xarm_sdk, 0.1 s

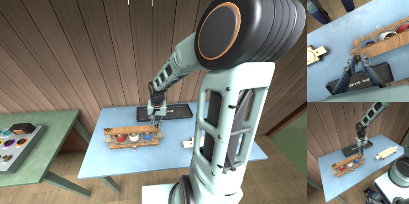R 405 76 158, 0 -1 -100, 13 99 -1, 18. Base. Camera 3 128 717, 74 -6 -67, -8 -100 0
arm.set_servo_cartesian([405.5, 75.8, 158.2, -179.5, -0.2, 172.5])
arm.set_gripper_position(112)
base.move(0.0, 0.0, 0.0)

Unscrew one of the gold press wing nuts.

arm.set_servo_cartesian([405.6, 76.0, 158.2, -179.6, -0.2, 172.5])
arm.set_gripper_position(187)
base.move(-0.2, 0.0, 0.0)
